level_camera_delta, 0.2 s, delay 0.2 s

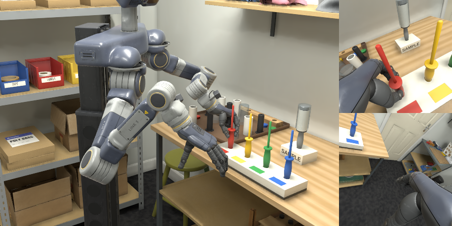R 95 515 977, 0 100 0, 98 0 -19, 96, tips 15 -12 123, 21 106 124, 4 106 125, -13 107 122, -28 104 102. L 258 628 1482, 18 92 -34, -89 1 -45, 16, tips 16 -32 124, 24 -62 125, 7 -63 125, -10 -43 56, -22 -42 51. Base. Camera 731, 0 34 94, 100 -1 0

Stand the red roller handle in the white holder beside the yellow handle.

R500500500 L499504500500500500485t502482494i498510497m499510496r500500500l501501501 B500500500
